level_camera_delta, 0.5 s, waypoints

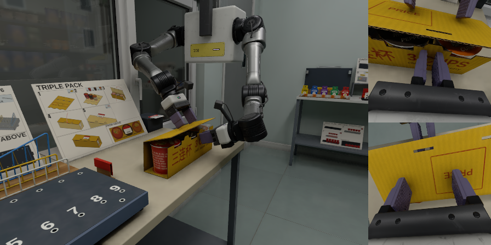R 7 192 799, 51 80 -32, -53 0 -85, 72. L 74 240 756, -79 35 50, 53 0 85, 13. Base. Camera 321, 0 24 97, 100 0 0

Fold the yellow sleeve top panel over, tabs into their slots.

R499507501500500500501 L500504500 B500500500
